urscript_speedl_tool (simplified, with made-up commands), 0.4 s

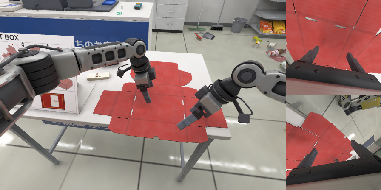R 154 384 278, -49 87 2, -59 -31 -75, 110. L 29 419 434, 27 96 -4, 13 0 99, 90. Base. Head 8 45. Camera 1267, 0 71 71, 100 0 0

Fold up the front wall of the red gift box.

right: speedl(in_tool([-0.075, 0.069, 0.082, 0.15, 0.28, -0.77]), a=5)
right: rq_move(0)
left: speedl(in_tool([0.000, 0.000, 0.000, 0.00, 0.00, 0.00]), a=5)
left: rq_move(46)
set_base([0.000, 0.000, 0.000])
set_head([0.00, 0.00])
